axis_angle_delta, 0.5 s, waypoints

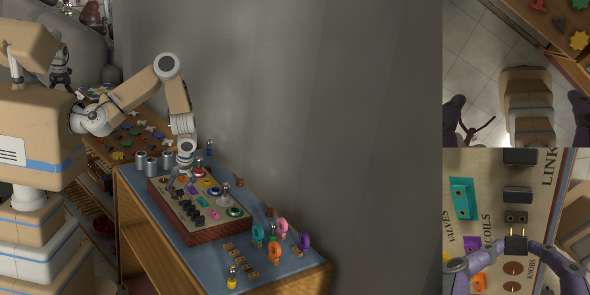R 123 -545 114, 15 14 -98, -68 74 0, 24, tips 0 -21 146, 0 20 146. L 404 69 255, 0 0 -100, 0 -100 0, 126, tips 0 75 146, 0 -74 147. Base. Camera -1322 -980 1079, 87 18 -46, 23 -97 6

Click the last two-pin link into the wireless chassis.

right position: -0.1 -0.2 -0.4; rotation: 0.69 -0.73 -0.03 16.0; gripper: 0.8; thumb: 0.0 1.5 -0.5; index: 0.0 -2.2 -0.8
left position: 0.0 0.0 0.0; rotation: 0.87 -0.49 -0.10 0.3
base: 0.0 0.0 0.0
